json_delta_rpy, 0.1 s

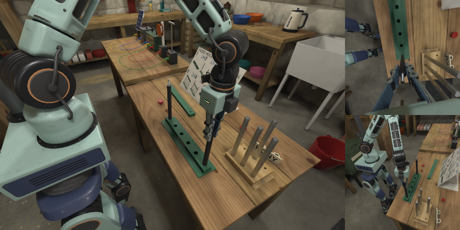R 419 -159 222, 0 1 -100, 100 10 0, 19. Base. Camera 124 -415 621, 37 66 -65, 86 -50 -1

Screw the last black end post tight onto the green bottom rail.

{"arm": {"position": {"x": 0.5, "y": 0.2, "z": -0.1}, "rotation": {"roll": -0.1, "pitch": -0.2, "yaw": -11.4}, "grip": 0.00}}
